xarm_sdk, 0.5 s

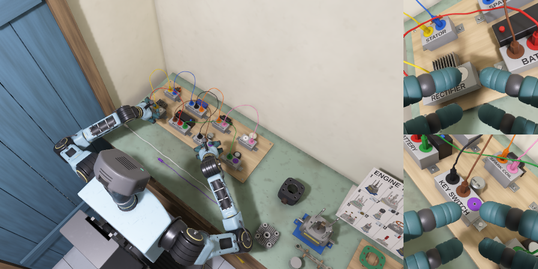R 506 14 159, 60 53 -59, 74 -64 18, 13, tips 19 -14 109, 19 14 109, -19 14 109, -19 -15 109. L 518 361 155, 75 1 -66, -30 -89 -36, 13, tips 19 14 109, 19 -15 109, -19 -15 109, -19 14 109. Base. Camera -46 -428 1408, 40 34 -85, 61 -79 -3
right.set_servo_cartesian([506.2, 14.3, 159.1, 163.0, -51.5, 62.6])
right.set_gripper_position(96)
right.move_thumb(18.6, -14.3, 109.3)
right.move_index(18.6, 14.5, 109.4)
right.move_middle(-18.6, 14.4, 109.0)
right.move_ring(-18.6, -14.7, 109.0)
left.set_servo_cartesian([518.4, 361.5, 155.2, -151.6, -41.7, -38.2])
left.set_gripper_position(97)
left.move_thumb(18.6, 14.2, 109.5)
left.move_index(18.6, -14.8, 109.1)
left.move_middle(-18.6, -14.6, 109.3)
left.move_ring(-18.6, 14.4, 109.0)
base.move(0.0, 0.0, 0.0)

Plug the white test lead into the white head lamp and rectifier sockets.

right.set_servo_cartesian([444.3, -73.2, 136.4, 168.7, -22.8, 76.5])
right.move_index(18.6, 14.4, 109.5)
right.move_middle(-18.6, 14.3, 109.1)
right.move_ring(-18.6, -14.6, 109.1)
left.set_servo_cartesian([458.8, 427.5, 133.4, -162.3, -12.0, -47.1])
left.set_gripper_position(99)
left.move_thumb(18.6, 14.7, 109.7)
left.move_index(18.6, -15.2, 109.3)
left.move_middle(-18.6, -14.6, 109.4)
left.move_ring(-18.6, 14.3, 109.1)
